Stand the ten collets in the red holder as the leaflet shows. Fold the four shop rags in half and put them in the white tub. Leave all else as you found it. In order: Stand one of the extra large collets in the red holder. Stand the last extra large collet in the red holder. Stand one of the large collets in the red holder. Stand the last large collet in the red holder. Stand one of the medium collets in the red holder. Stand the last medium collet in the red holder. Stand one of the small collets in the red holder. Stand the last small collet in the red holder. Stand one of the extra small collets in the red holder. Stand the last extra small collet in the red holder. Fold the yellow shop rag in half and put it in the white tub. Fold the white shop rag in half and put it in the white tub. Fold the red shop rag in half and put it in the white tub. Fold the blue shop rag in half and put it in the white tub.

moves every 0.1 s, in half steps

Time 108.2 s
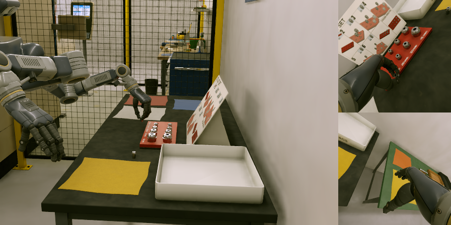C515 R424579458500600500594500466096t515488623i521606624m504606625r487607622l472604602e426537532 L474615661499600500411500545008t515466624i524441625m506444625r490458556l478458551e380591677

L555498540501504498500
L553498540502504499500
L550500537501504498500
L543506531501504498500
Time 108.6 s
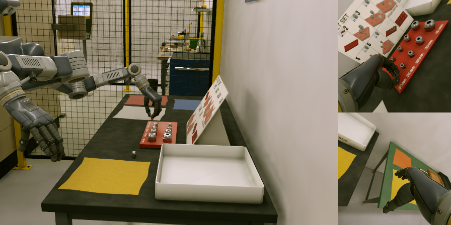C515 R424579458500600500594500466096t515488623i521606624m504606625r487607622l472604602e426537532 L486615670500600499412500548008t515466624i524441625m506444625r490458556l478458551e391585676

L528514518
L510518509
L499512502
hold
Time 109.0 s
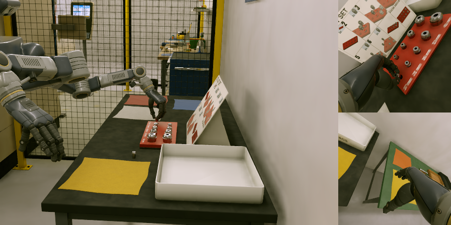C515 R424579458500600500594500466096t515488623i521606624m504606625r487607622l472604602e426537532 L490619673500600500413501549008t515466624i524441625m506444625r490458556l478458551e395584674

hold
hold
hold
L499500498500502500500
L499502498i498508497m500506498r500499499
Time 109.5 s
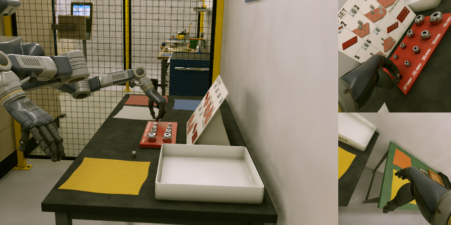C515 R424579458500600500594500466096t515488623i521606624m504606625r487607622l472604602e426537532 L490619673500600500413500549008t515466624i524441625m506444625r490458556l478458551e395584674

L501504498
L501506498
L499506498
L498506499
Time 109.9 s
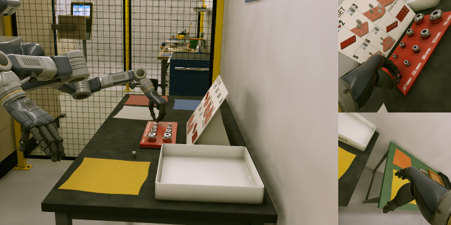C515 R424579458500600500594500466096t515488623i521606624m504606625r487607622l472604602e426537532 L491621673500600500413500550009t515466624i524442625m507444626r490457556l478458551e396585674

L498506499
L499506498
L497506497
L497506497
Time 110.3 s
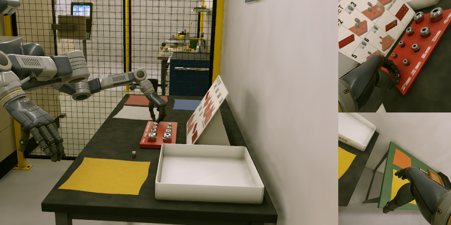C515 R424579458500600500594500466096t515488623i521606624m504606625r487607622l472604602e426537532 L491623673500600500413500549009t515466624i524442625m507444626r490457556l478458551e395586674

hold
L499502498
hold
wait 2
Lt500493498i499504499m500503499
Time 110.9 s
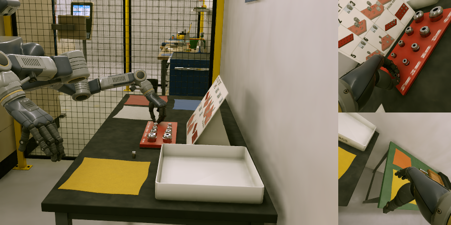C515 R424579458500600500594500466096t515488623i521606624m504606625r487607622l472604602e426537532 L491623673500600500413501549008t515466624i524442625m507444625r490457556l478458551e395586673

Lt501500500i500501500m500501500
Lt500501500i500498500m500498500
Lt500502500i500497500m500497500
Lt499503500i500496500m500495500
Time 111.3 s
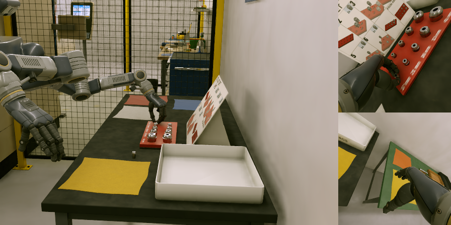C515 R424579458500600500594500466096t515488623i521606624m504606625r487607622l472604602e426537532 L491623673500600500413500550013t516469624i524439625m507442625r490457556l478458551e395586673

Lt499508500i500492500m500487500r500501502l500501502
Li500492500m500486500r500502506l500501504
Lt500506500m500492500r500502506l500501503
Lt500502500r500502504l501501505
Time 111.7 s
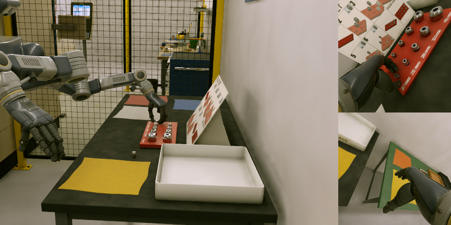C515 R424579458500600500594500466096t515488623i521606624m504606625r487607622l472604602e426537532 L491623673500600500413501550031t515476624i524431625m507430625r490460561l478460555e395586673

Lt500499500r500500504
Lt500499500l501501504
Lr500499503l500500502
Li499500500r500500502
Lm499500500l500500501
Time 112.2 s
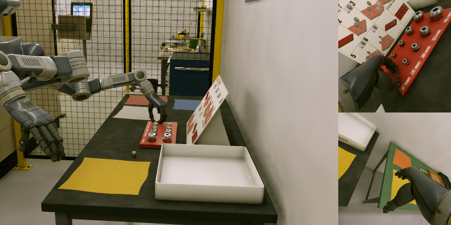C515 R424579458500600500594500466096t515488623i521606624m504606625r487607622l472604602e426537532 L491623673500600500413500550031t515476624i524431625m507430625r490460566l478460559e395586673

hold
L498488499t500501500i500499500m500499500
L498470499
L494452490e501478511
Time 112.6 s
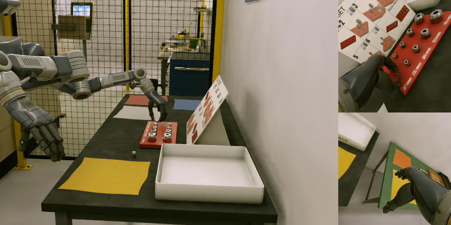C515 R424579458500600500594500466096t515488623i521606624m504606625r487607622l472604602e426537532 L491619673500600500413501550032t515476624i523430625m507429625r490460566l478461560e396585674

L489440474e496476513
L482450453
L477474433
L474494422
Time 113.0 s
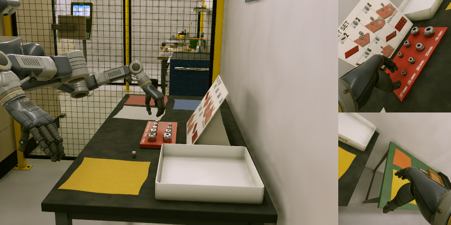C515 R424579458500600500594500466096t515488623i521606624m504606625r487607622l472604602e426537532 L487611661501600500413501550032t515477624i524430625m507429625r490460566l478461560e393584676

L470498419
L470498419e488516499
L471498417e494510498
L471498417e497512495
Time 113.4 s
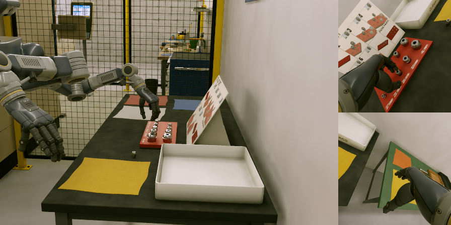C515 R424579458500600500594500466096t515488623i521606624m504606625r487607622l472604602e426537532 L481611644501600500413500549032t515477624i524430625m507429625r490460566l478461560e390588675

L470498419e502512492
L470498419e505512491
L471500417e511510489
L473500418499500502500e515508490
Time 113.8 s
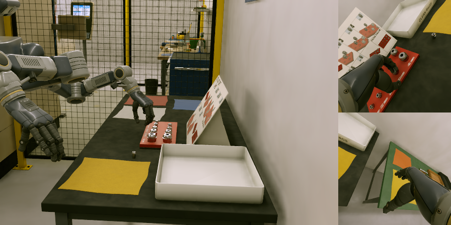C515 R424579458500600500594500466096t515488623i521606624m504606625r487607622l472604602e426537532 L475611626500600500413500549032t515477624i524430625m507429625r490460566l479461560e390591674

L477498419e522504487
L482498416e530502483
L490498416e539500480
L494500415e546496475
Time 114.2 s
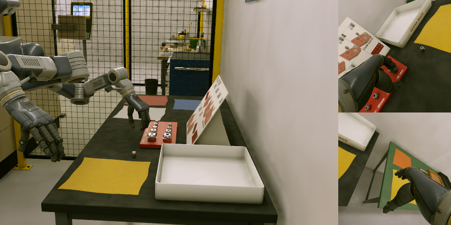C515 R424579458500600500594500466096t515488623i521606624m504606625r487607622l472604602e426537532 L472611608500600500413500549032t515477624i524430625m507429625r490460566l479461560e396591670

L497498414
L497498414
L497498414
L496498416
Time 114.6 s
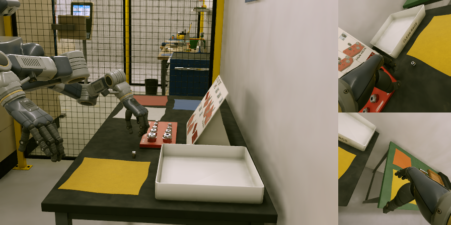C515 R424579458500600500594500466096t515488623i521606624m504606625r487607622l472604602e426537532 L472611591499600500413500549032t515477624i524430625m507429625r490460566l479461560e407590663

L498500416e551486458
L498510425
L498524441
L496534462
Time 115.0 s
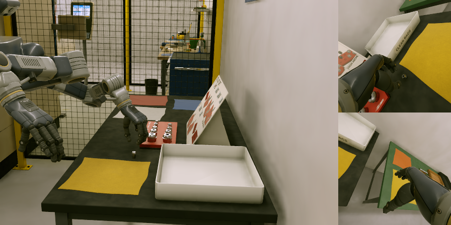C515 R424579458500600500594500466096t515488623i521606624m504606625r487607622l472604602e426537532 L472615574499600500413499549032t515477624i524430625m507429626r490460566l479461560e416589654

L498536485
L499526498
hold
L498500501
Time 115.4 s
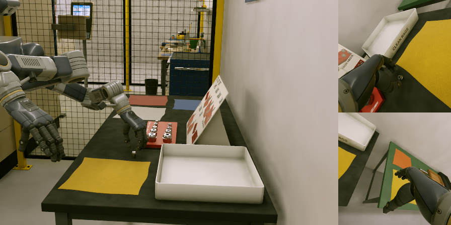C515 R424579458500600500594500466096t515488623i521606624m504606625r487607622l472604602e426537532 L472619573500600500413500549032t515477624i524430625m507429626r490460566l479461560e415593653

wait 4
L499500502
hold
hold
hold
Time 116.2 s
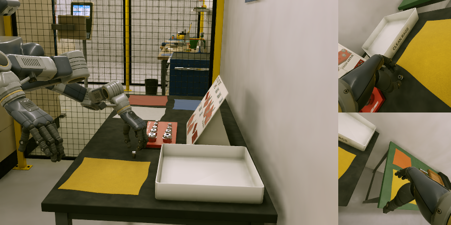C515 R424579458500600500594500466096t515488623i521606624m504606625r487607622l472604602e426537532 L472620573500600500413500549032t515477624i524430625m507429626r490460566l479461560e415593653

L496512499
L496524499
L496528501
L496526501501500498500e493508502
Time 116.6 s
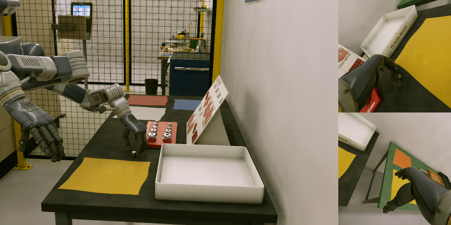C515 R424579458500600500594500466096t515488623i521606624m504606625r487607622l472604602e426537532 L471624573500600500413500549032t515477624i524430625m507429626r490460566l479461560e413595653

L496516499
hold
L498498499
hold
Lt500496500i500504500m500505500
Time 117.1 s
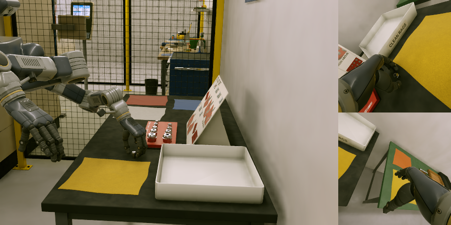C515 R424579458500600500594500466096t515488623i521606624m504606625r487607622l472604602e426537532 L471626573500600500413500549032t515477624i524430625m507429625r490460566l479461560e412596653

Lt500495500i500505500
Li500505500m500506500
Lt500496500i500505500m500506500
Lt500497500i500505500m500506500
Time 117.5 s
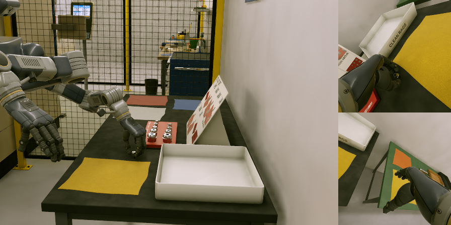C515 R424579458500600500594500466096t515488623i521606624m504606625r487607622l472604602e426537532 L471626573500600500413500549020t515471624i524436625m507437626r490460566l479461560e412596653

Lt500496500i500505500m500506500
Li500505500m500506500
Lt500496500i500505500m500506500
Lt500496500i500506500m500506500
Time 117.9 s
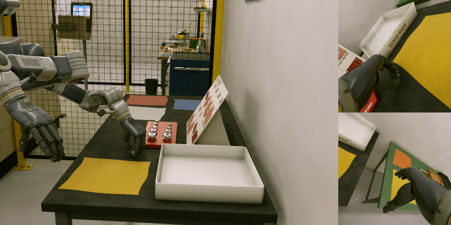C515 R424579458500600500594500466096t515488623i521606624m504606625r487607622l472604602e426537532 L471626573500600500413500549011t515468624i524442626m507443626r490460566l479461560e412596653

Lt500501500i500504500m500501499
Lt500495499i499503499m499503498l500500499
Lt501488497i499504498m499505497r500500497l500500497
Lt501486496i499504498l501500497
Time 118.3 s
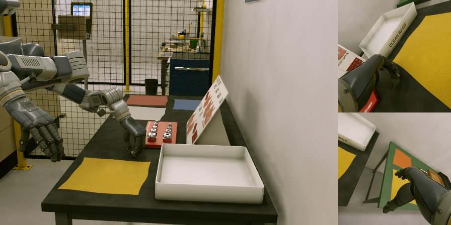C515 R424579458500600500594500466096t515488623i521606624m504606625r487607622l472604602e426537532 L471626573500600500413500549008t515467625i524443626m506445625r490460564l478461558e412596653

Lt501490497m500504498r500500497
Lt501490497i499507498m500505498r500500497l501499498
Ll501499498
Lr500500497l500500498
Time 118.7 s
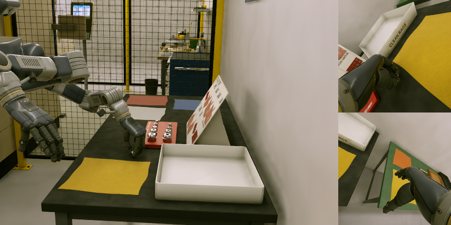C515 R424579458500600500594500466096t515488623i521606624m504606625r487607622l472604602e426537532 L471626573500600500413500549007t515466624i525443626m506445625r490460561l479460555e412596653

L498496499r500500497l500500498
L498482499
L498464499i498507497r500499497l500499498
L498446499
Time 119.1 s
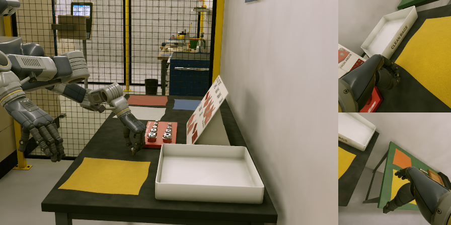C515 R424579458500600500594500466096t515488623i521606624m504606625r487607622l472604602e426537532 L471621573500600500413500549007t515466624i524443626m506446625r490459558l478459553e414594653

L499434504
L503436518r500499499l500499499
L509448534e505468518
L517470552
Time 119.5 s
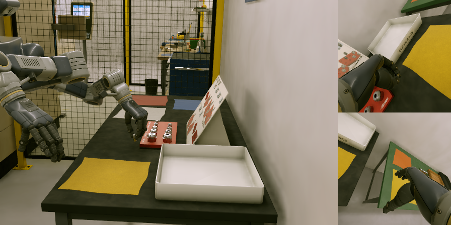C515 R424579458500600500594500466096t515488623i521606624m504606625r487607622l472604602e426537532 L473609578501600500413500549007t515466624i524443626m506446625r490458557l478458552e416587655

L523490567m500504499r499499499l500500499
L524498571
L524498571
L525500569e477496525
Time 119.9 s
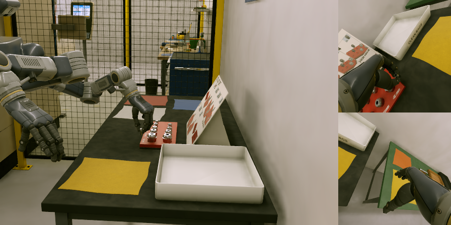C515 R424579458500600500594500466096t515488623i521606624m504606625r487607622l472604602e426537532 L479608594500600500413500549007t515466624i524443626m507445626r489458556l478458551e411588662

L525498569e479492523
L525498569
L525498569
L523500568
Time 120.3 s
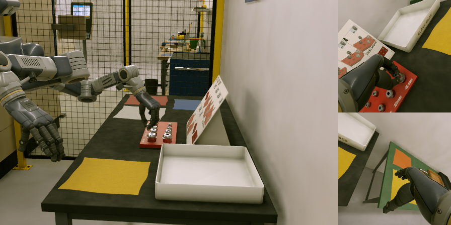C515 R424579458500600500594500466096t515488623i521606624m504606625r487607622l472604602e426537532 L485608609500600500413500549007t515466624i524443626m507445626r489458556l478458551e406587666

L525498569
L525498569e492488512
L523498568
L523498568
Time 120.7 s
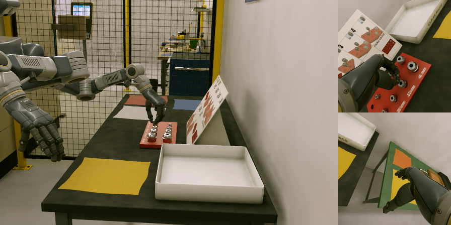C515 R424579458500600500594500466096t515488623i521606624m504606625r487607622l472604602e426537532 L490608625500600500413500549007t515466624i524443626m507445626r489458556l478458551e403585669

L525498569t501488496i498508497r500499500
L525498569m499505497
L523498568t502486496i498509497m499506497
L523498567e509478505
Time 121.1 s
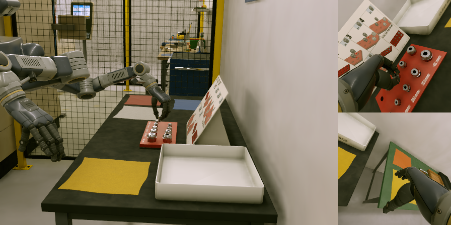C515 R424579458500600500594500466096t515488623i521606624m504606625r487607622l472604602e426537532 L496608640500600500413500549006t515466624i524443626m506446625r490457556l478458551e403584670

L523498567i498510497
L523496568i497511496
L523498567
L525498567
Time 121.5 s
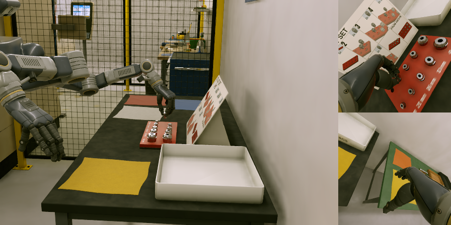C515 R424579458500600500594500466096t515488623i521606624m504606625r487607622l472604602e426537532 L502608656500600500413500549006t515466624i524443626m506447625r490457556l478458551e406579670

L523498567
L523500567
L522508564
L513528543
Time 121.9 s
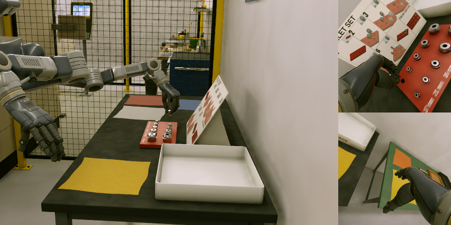C515 R424579458500600500594500466096t515488623i521606624m504606625r487607622l472604602e426537532 L507610670500600499413500549006t515466624i524443626m506447625r490457556l478458551e412573667

L505544520t501486495m500504499
L500542506t501488496i498510496m500502499
L498530501t501490497i498509497
L498514499
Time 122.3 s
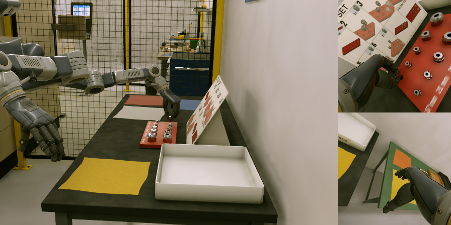C515 R424579458500600500594500466096t515488623i521606624m504606625r487607622l472604602e426537532 L508619672500600500413500549006t515466624i524442626m506446625r490457556l478458551e414575665

hold
L497498497
hold
hold
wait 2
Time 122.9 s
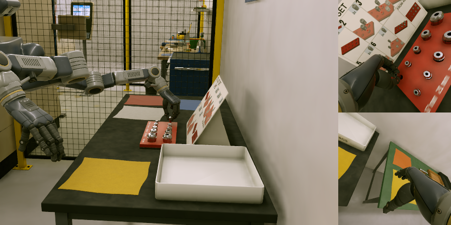C515 R424579458500600500594500466096t515488623i521606624m504606625r487607622l472604602e426537532 L508619672500600500413500549006t515466624i524442626m506446625r490457556l478458551e414576665

L497496497
L497496495
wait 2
L497496497
L497496497500502500500
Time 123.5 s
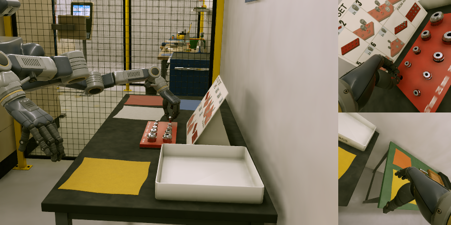C515 R424579458500600500594500466096t515488623i521606624m504606625r487607622l472604602e426537532 L508619672500600500413500549006t515466624i524442626m506446625r490457556l478458551e413576665

L496498499
L498500499500500500500
L498504499
L498506499
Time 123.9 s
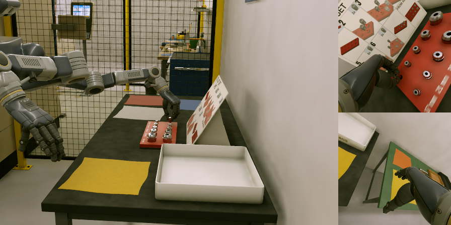C515 R424579458500600500594500466096t515488623i521606624m504606625r487607622l472604602e426537532 L508619672500600500413500550006t515466624i524442626m506446625r490457556l478458551e414575665

L498508499
L497508497e502496501
L497508497
L496506499
